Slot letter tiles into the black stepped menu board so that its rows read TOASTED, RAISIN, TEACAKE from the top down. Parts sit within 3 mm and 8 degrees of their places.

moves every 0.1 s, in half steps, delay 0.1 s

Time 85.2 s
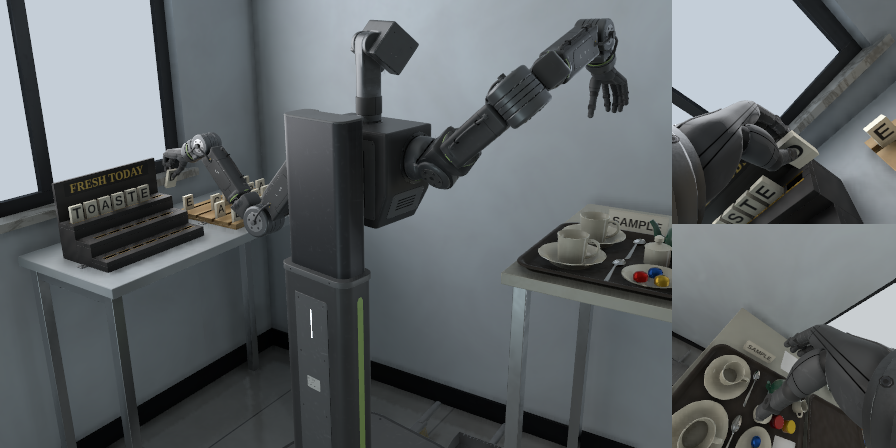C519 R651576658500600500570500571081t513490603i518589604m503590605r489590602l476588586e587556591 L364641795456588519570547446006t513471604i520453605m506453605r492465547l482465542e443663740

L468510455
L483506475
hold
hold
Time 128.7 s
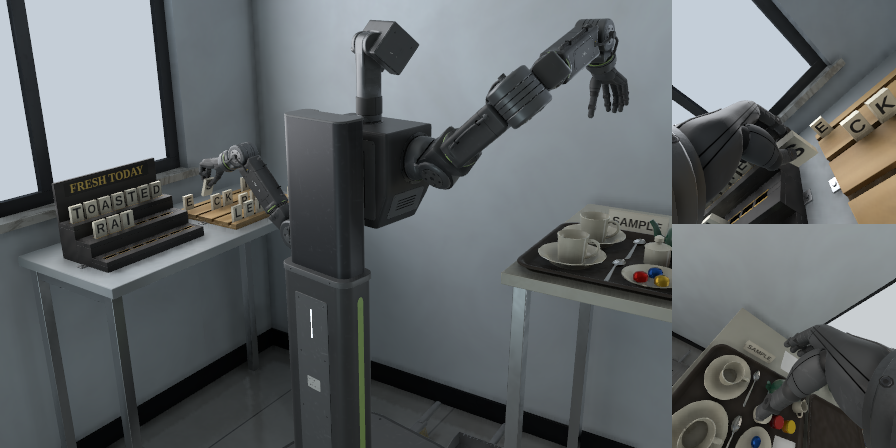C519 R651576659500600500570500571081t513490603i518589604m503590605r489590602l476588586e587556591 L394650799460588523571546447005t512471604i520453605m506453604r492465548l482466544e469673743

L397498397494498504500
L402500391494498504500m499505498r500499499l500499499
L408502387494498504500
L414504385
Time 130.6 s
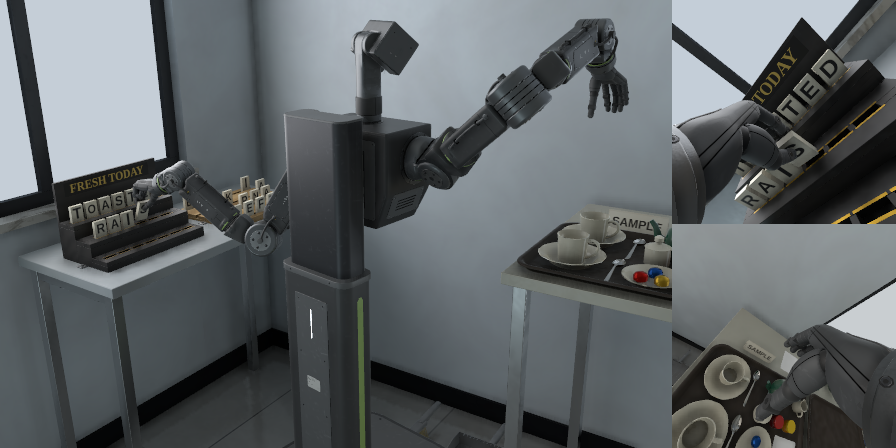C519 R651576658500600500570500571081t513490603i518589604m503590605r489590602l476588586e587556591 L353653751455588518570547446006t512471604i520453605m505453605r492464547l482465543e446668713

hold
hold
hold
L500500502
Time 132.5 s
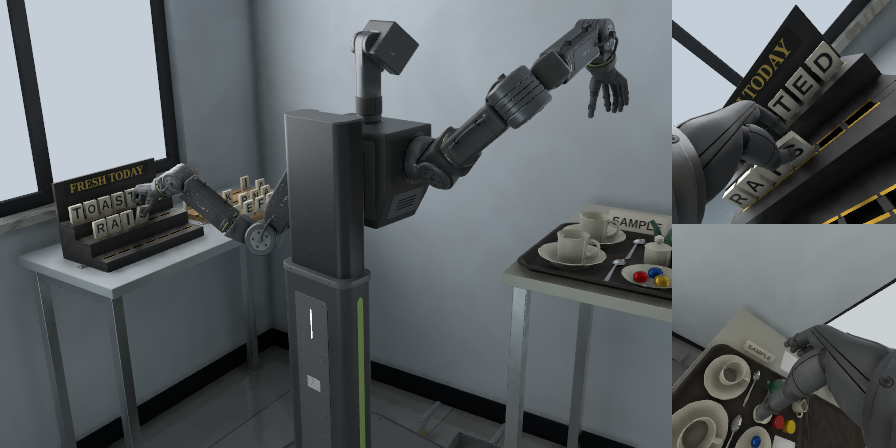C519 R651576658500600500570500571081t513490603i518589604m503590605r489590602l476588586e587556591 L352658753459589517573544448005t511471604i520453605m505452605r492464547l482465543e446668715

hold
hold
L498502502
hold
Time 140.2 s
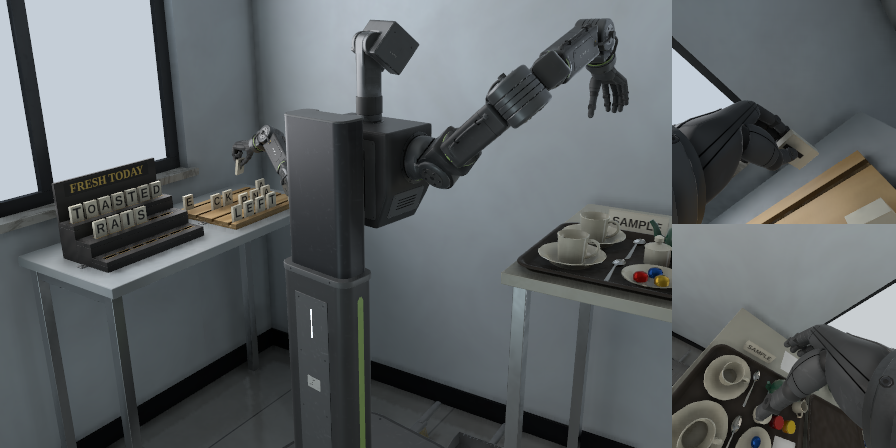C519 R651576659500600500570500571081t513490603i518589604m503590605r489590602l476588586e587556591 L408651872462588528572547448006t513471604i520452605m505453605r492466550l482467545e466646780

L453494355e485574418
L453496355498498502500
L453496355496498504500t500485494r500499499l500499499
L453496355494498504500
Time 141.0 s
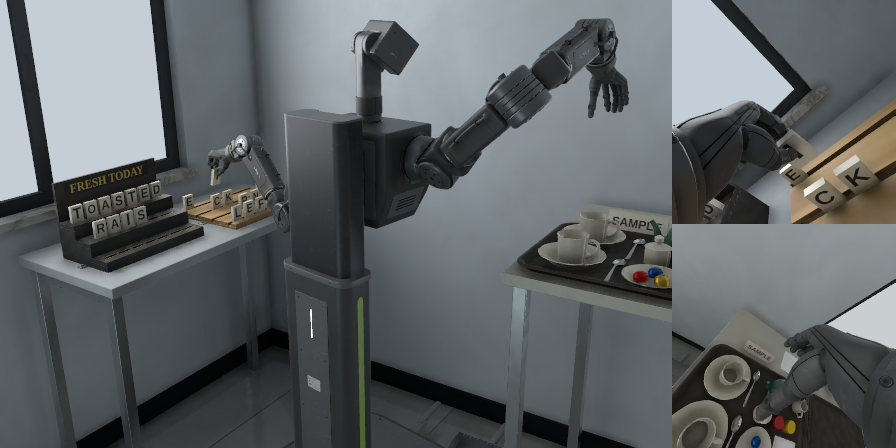C519 R651576659500600500570500571081t513490603i518589604m503590605r489590602l476588586e587556591 L395649831461588526571547448006t513471604i520452605m505453605r492466548l482466543e463666756

L453496357492496504500t500485495r500499499l500499499e477524419
L453498357492496504500
L449498360492498504500
L443500362492498504500
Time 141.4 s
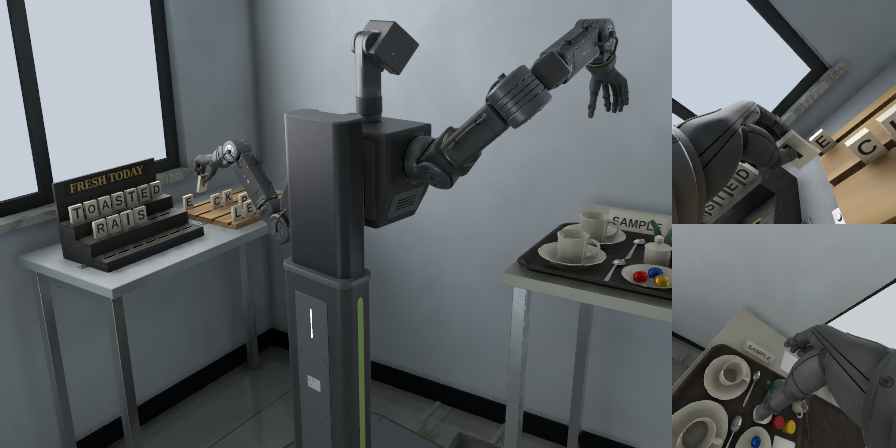C519 R651576659500600500570500571081t513490603i518589604m503590605r489590602l476588586e587556591 L387649806458588522570547447006t513471604i520452605m505453605r492465547l482465543e460671743

L436500366494498504500
L428504370
L422508377496498502500
L420512383
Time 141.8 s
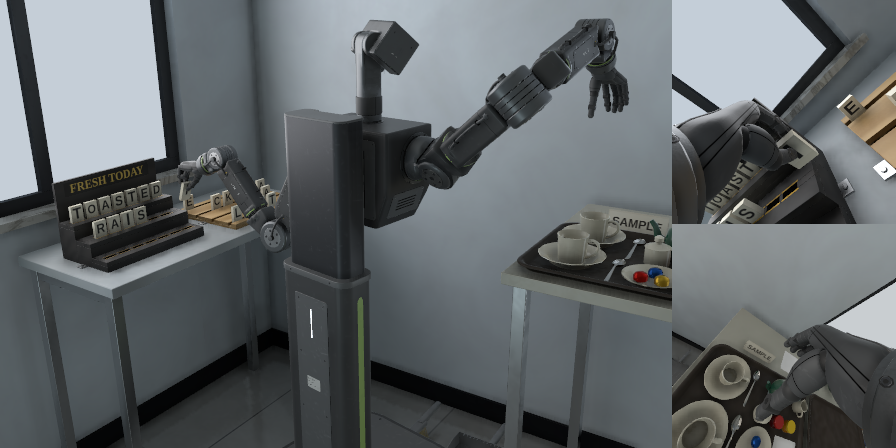C519 R651576658500600500570500571081t513490603i518589604m503590605r489590602l476588586e587556591 L377649784456588519570547446006t513471604i520453605m505453605r492465547l481465542e455672731

L424514394
L435518410
L452516434
L466512455
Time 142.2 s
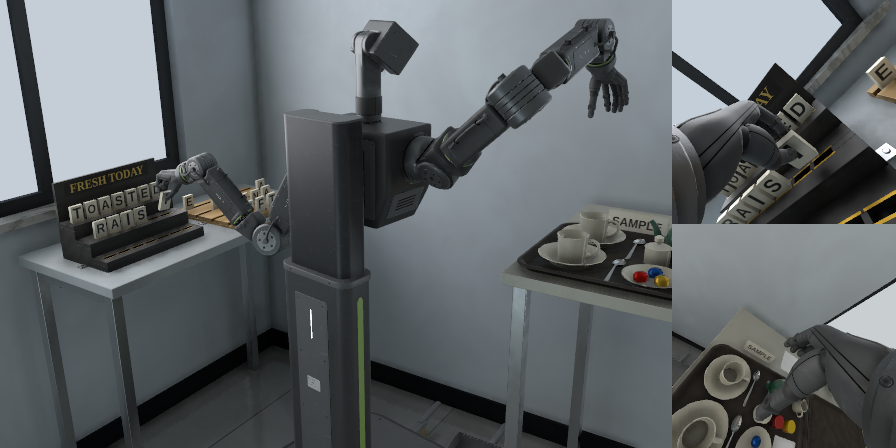C519 R651576658500600500570500571081t513490603i518589604m503590605r489590602l476588586e587556591 L365651767456588518570546445006t513471604i520453605m505453605r492465547l481465542e451670720

L481508475
hold
hold
hold
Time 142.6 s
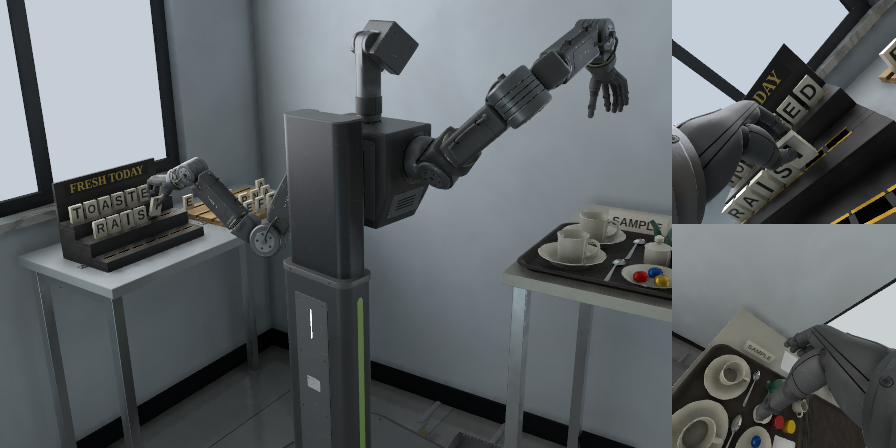C519 R651576658500600500570500571081t513490603i518589604m503590605r489590602l476588586e587556591 L361653761456588518570546446006t513471604i520453605m505453605r492465547l481465542e450670716

hold
hold
L500500502
L500500504
L500500506
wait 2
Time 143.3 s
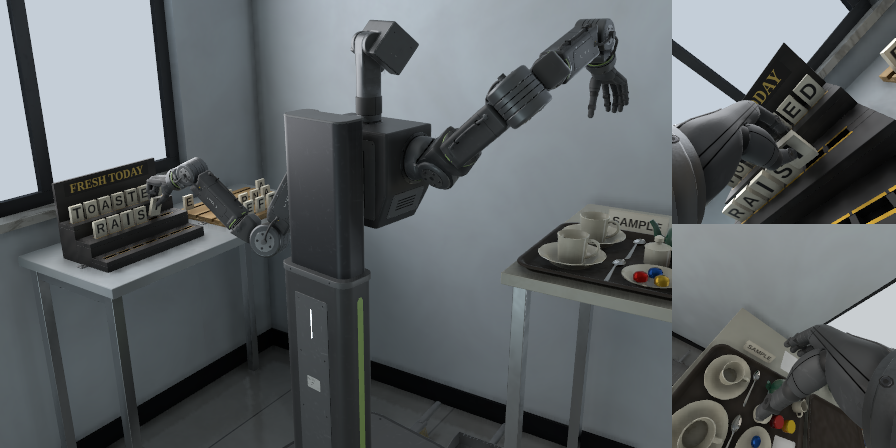C519 R651576658500600500570500571081t513490603i518589604m503590605r489590602l476588586e587556591 L360653761455588518570546446006t513471604i520453605m505453605r492465547l481465542e449670717

hold
L490502506500502502500
L482504511498506502500
L486508510
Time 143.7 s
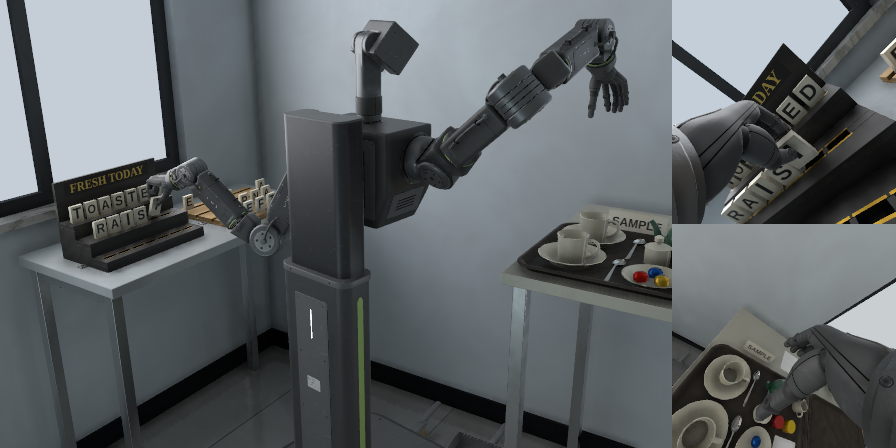C519 R651576658500600500570500571081t513490603i518589604m503590605r489590602l476588586e587556591 L360653762455588518569547445006t513471604i520453605m505453605r492465547l481465542e449670717

L496508506
L504510502
L508512502
L510512502
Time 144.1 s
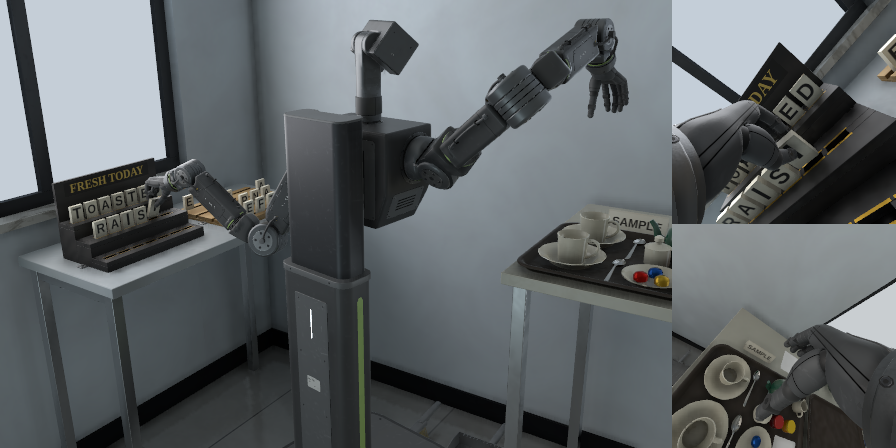C519 R651576658500600500570500571081t513490603i518589604m503590605r489590602l476588586e587556591 L359655763455587518568547443006t513471604i520453605m505453605r492465547l481465542e449669716

L508512502500502498500
L500514500504502494500
L490514500508504490500
L482516499512504486500
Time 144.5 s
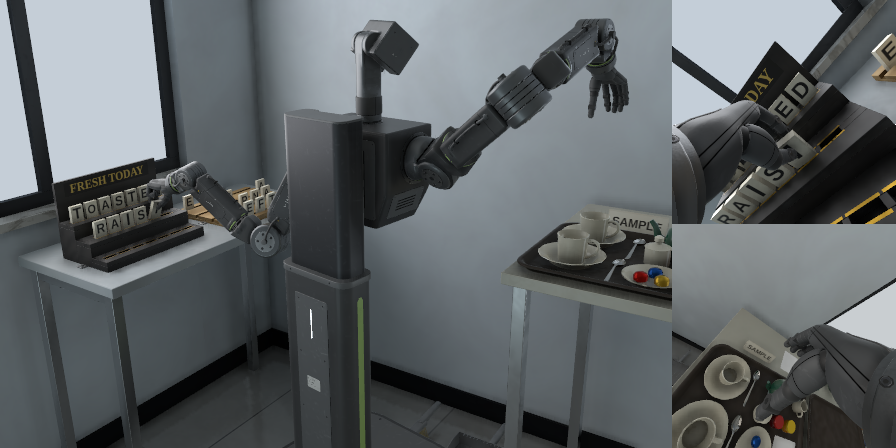C519 R651576658500600500570500571081t513490603i518589604m503590605r489590602l476588586e587556591 L360657763457588519568546443006t512471604i520453605m505453605r492465547l481465542e450670716

L480514501511504484500
L484512501510504488500
hold
hold
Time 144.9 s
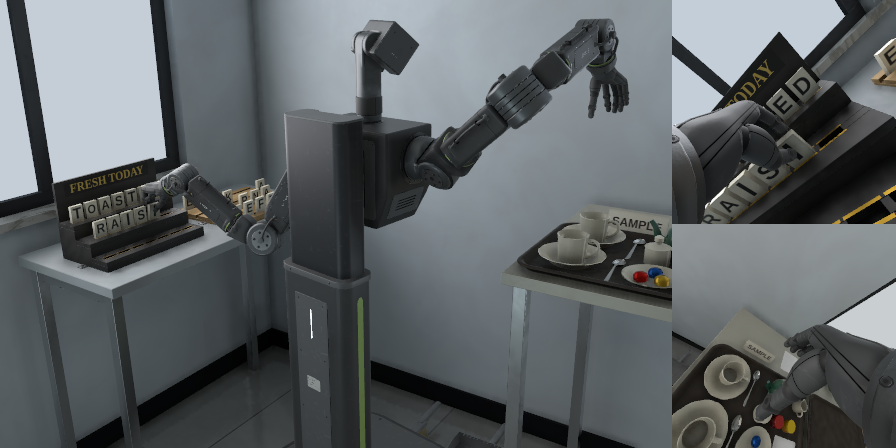C519 R651576658500600500570500571081t513490603i518589604m503590605r489590602l476588586e587556591 L357659763464590525571544444006t512471604i520452605m505453605r492465547l481465542e447669716

hold
hold
hold
Lt500492498i499503499m500503499
L498500502t500501500i500501500m500501500
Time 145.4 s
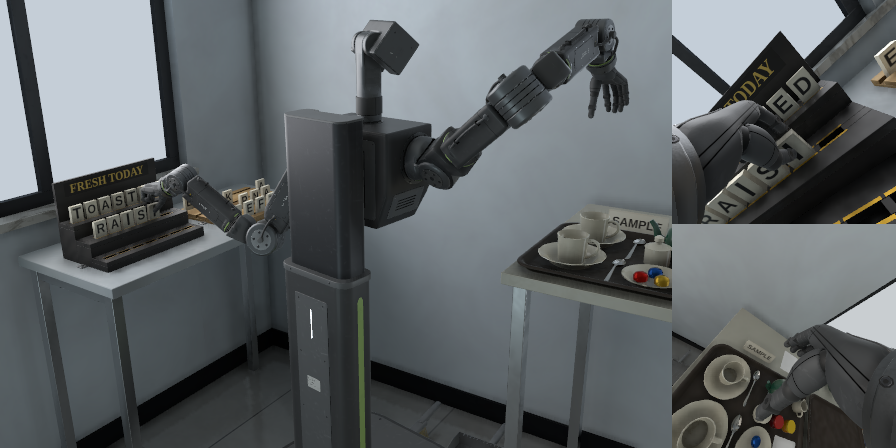C519 R651576658500600500570500571081t513490603i518589604m503590605r489590602l476588586e587556591 L357659763465590526571544444006t512471604i520452605m505453605r492465547l481465542e447668716

Li500499500m500499500
Lt500502500i500499500m500498500
L500500502i500498500
L500496502t500502500i500497500m500497500
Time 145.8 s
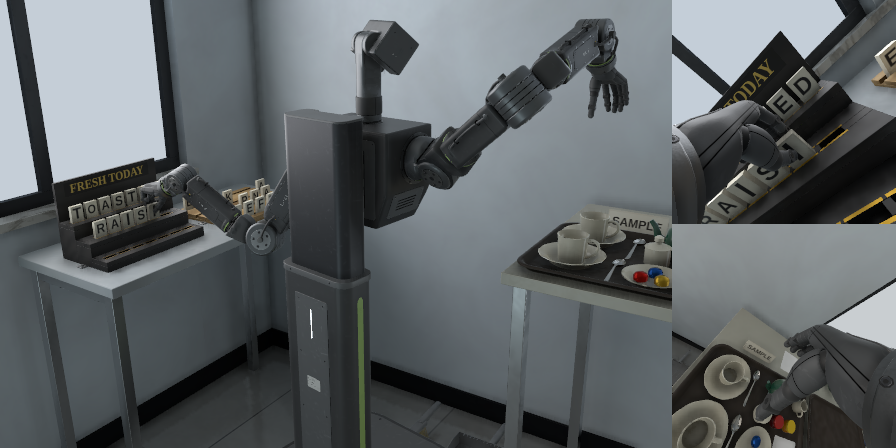C519 R651576658500600500570500571081t513490603i518589604m503590605r489590602l476588586e587556591 L357659763465590526571544444010t512473604i520451606m505451606r492465547l481465542e447668716

L504488506t500506500i500494500m500494500r500500502l500501503
L510476514t500504500r500501503
L525464533r500501506l501502505e490494500
L542460557l501501502e492496504
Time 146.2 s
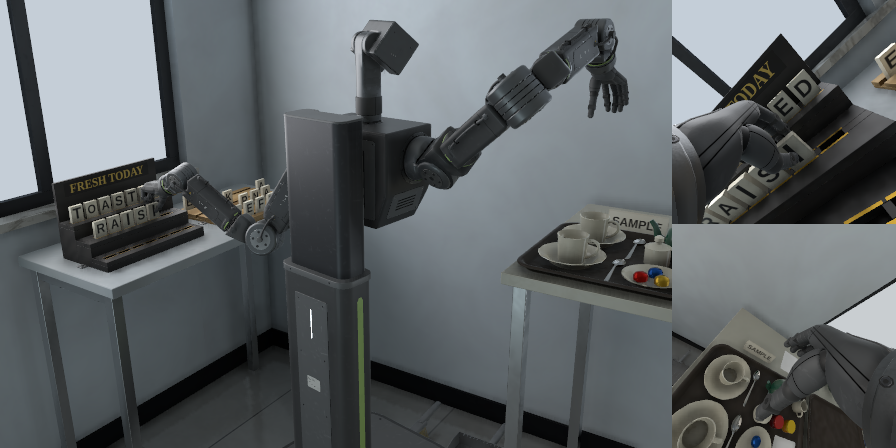C519 R651576658500600500570500571081t513490603i518589604m503590605r489590602l476588586e587556591 L357658764465590526571544444019t512477604i520445606m505446606r492465548l481466545e446668716

L563472582l500500501
L577492599r500500502l500500501
L588508609502500500500r500500502
L594514613502498500500
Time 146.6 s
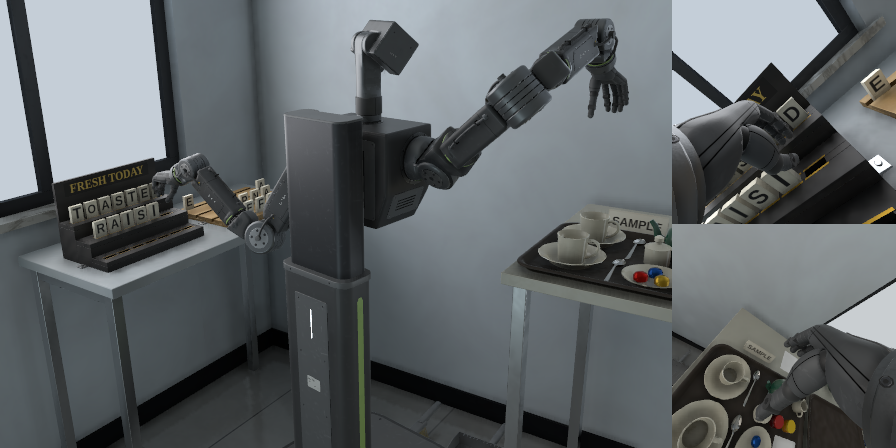C519 R651576658500600500570500571081t513490603i518589604m503590605r489590602l476588586e587556591 L366653775464590526571544444021t512478604i520444606m505444606r492466553l482467547e447669719

L598516611r500500502l500500501
L600514609502498502500l500500501
L602514607504498502500l500500501e581518575
L604512605504498502500l501500501
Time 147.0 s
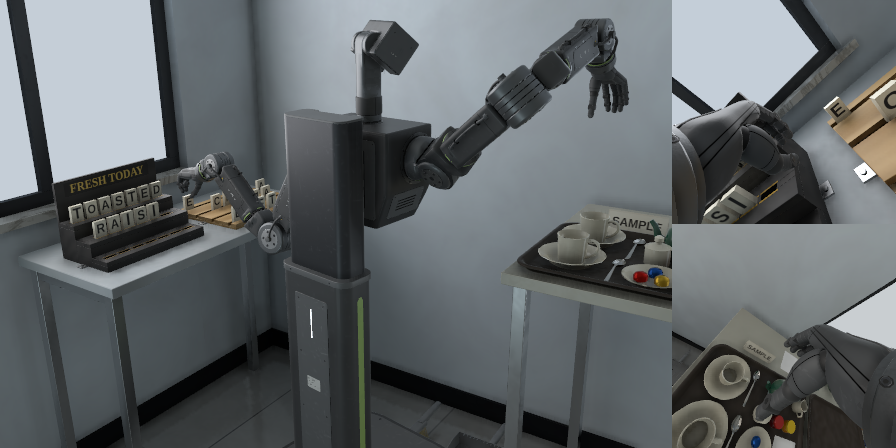C519 R651576658500600500570500571081t513490603i518589604m503590605r489590602l476588586e587556591 L381656792464590526571545446021t512478604i520444606m505444606r492466555l482467549e456672729

L608510604504498502500
L608508604
L607510602502498500500l500500501
L607510602
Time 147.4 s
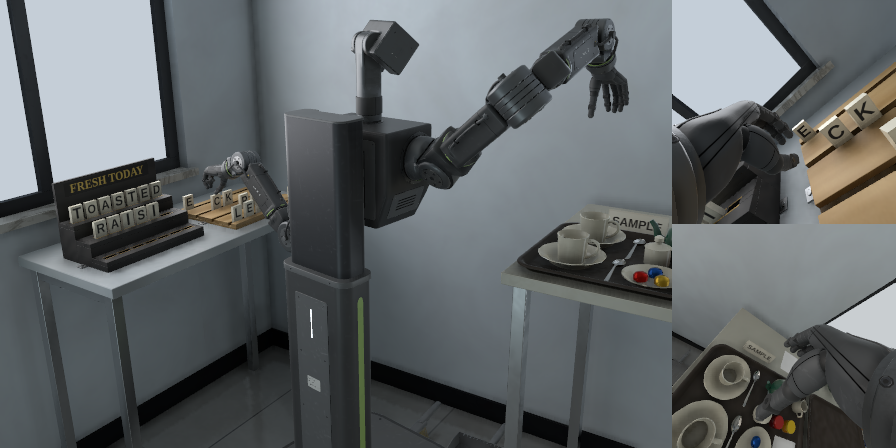C519 R651576659500600500570500571081t513490603i518589604m503590605r489590602l476588586e587556591 L398658809462589527571546448021t512478604i520444606m505444606r492466556l482467549e469674740

L605514603502500500500e559492544
L601516601e549490538
L587522591e541490533
L573524580
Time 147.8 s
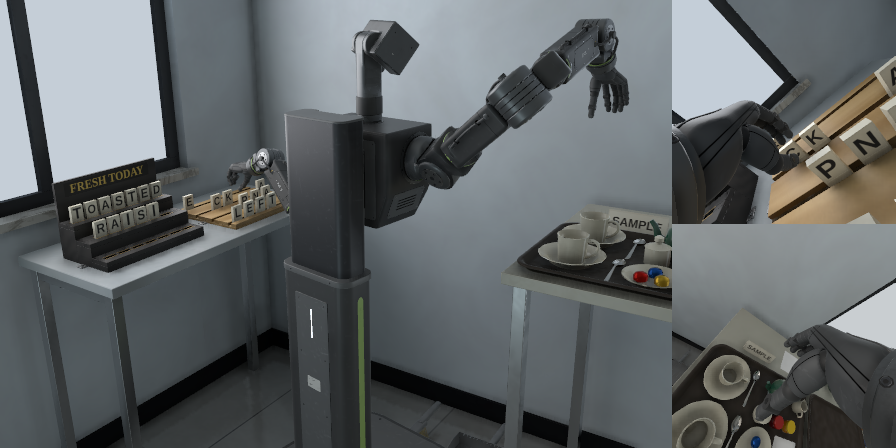C519 R651576659500600500570500571081t513490603i518589604m503590605r489590602l476588586e587556591 L414660826462588527572547448021t512478604i520444606m505444606r492466556l482467550e480673748

L552522560
L535518541
L519512523
hold
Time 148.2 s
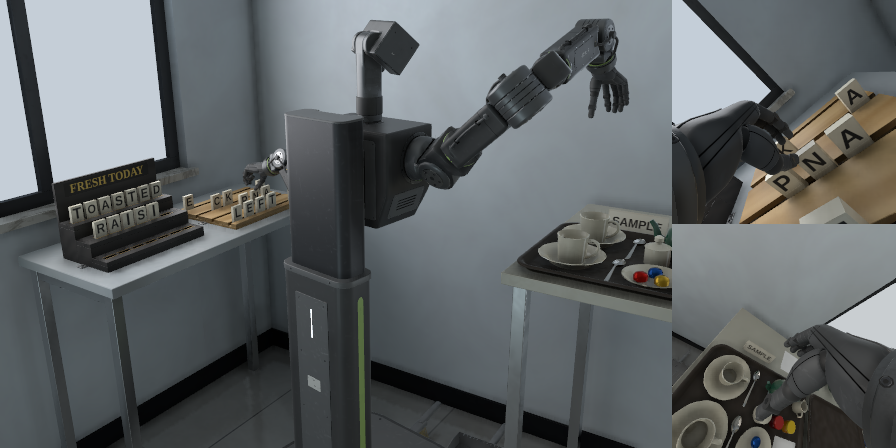C519 R651576659500600500570500571081t513490603i518589604m503590605r489590602l476588586e587556591 L424663836462588527572547448021t512478604i520444606m505444606r492466556l482467550e485672752

hold
hold
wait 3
L496500496
hold
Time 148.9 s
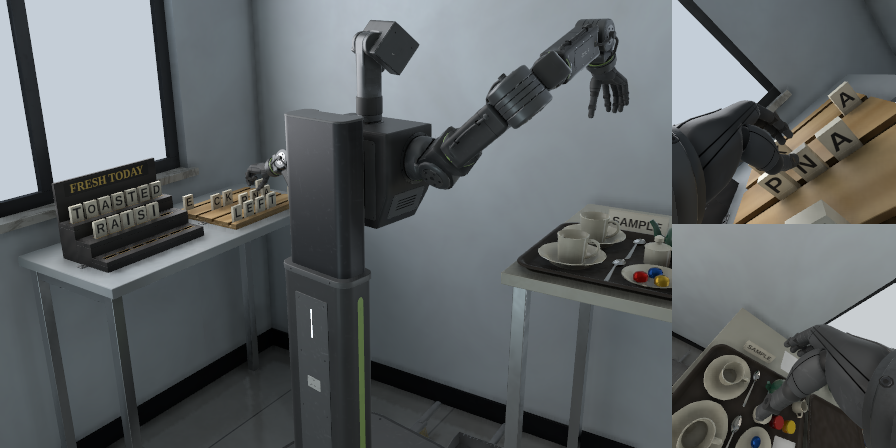C519 R651576659500600500570500571081t513490603i518589604m503590605r489590602l476588586e587556591 L426664838462588528572547448021t512478604i520444606m505444606r492466556l482467550e486671753

L496500496
hold
hold
hold
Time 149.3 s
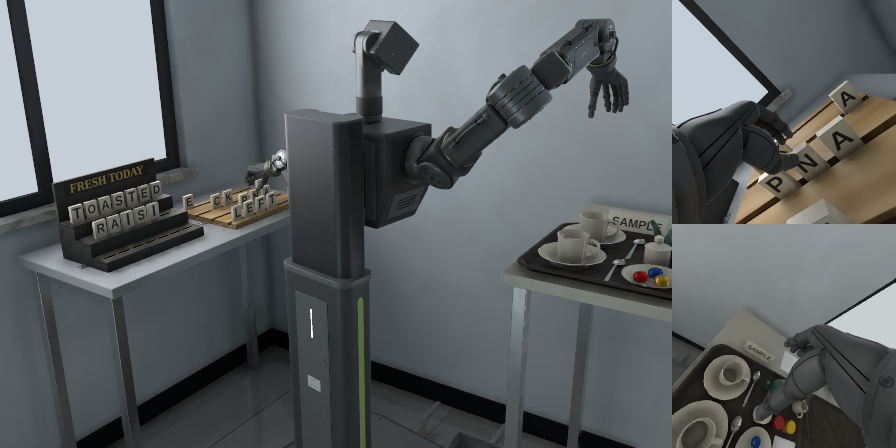C519 R651576659500600500570500571081t513490603i518589604m503590605r489590602l476588586e587556591 L425664838462588528572547448021t512478604i520444606m505444606r492466556l482467550e486671753

L498512498
L498524498t500497500i500504499m500504499
L498534498t500495500i500506499m500506499
L498536500i500505500
L498530500t500496500i500504500m500505500
